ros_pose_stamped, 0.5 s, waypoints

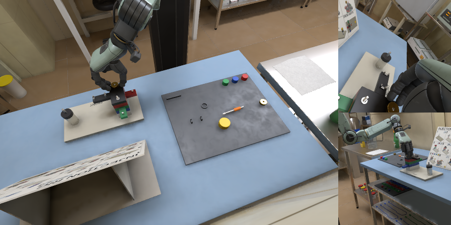R 571 -47 132, -1 0 -100, 30 -96 -1, 31, tips 19 31 148, 31 80 150, 8 82 150, -14 50 73. Base. Camera 936 246 600, -51 -14 -85, -20 98 -4
pose: {position: {x: 0.5707, y: -0.0470, z: 0.1321}, orientation: {x: -0.989, y: -0.149, z: 0.005, w: 0.003}}
gripper: {position: 0.0306}
thumb: {thumb_x: 0.0192, thumb_y: 0.0314, thumb_z: 0.1483}
index: {index_x: 0.0310, index_y: 0.0799, index_z: 0.1503}
middle: {middle_x: 0.0079, middle_y: 0.0822, middle_z: 0.1497}
ring: {ring_x: -0.0136, ring_y: 0.0499, ring_z: 0.0730}
base: {forward: 0.0000, left: 0.0000, turn_left: 0.000}

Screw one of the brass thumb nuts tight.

pose: {position: {x: 0.5709, y: -0.0475, z: 0.1326}, orientation: {x: -0.875, y: -0.483, z: 0.001, w: 0.000}}
gripper: {position: 0.0284}
thumb: {thumb_x: 0.0189, thumb_y: 0.0314, thumb_z: 0.1486}
index: {index_x: 0.0305, index_y: 0.0798, index_z: 0.1503}
middle: {middle_x: 0.0079, middle_y: 0.0798, middle_z: 0.1496}
ring: {ring_x: -0.0136, ring_y: 0.0484, ring_z: 0.0795}
base: {forward: 0.0002, left: 0.0000, turn_left: -0.001}
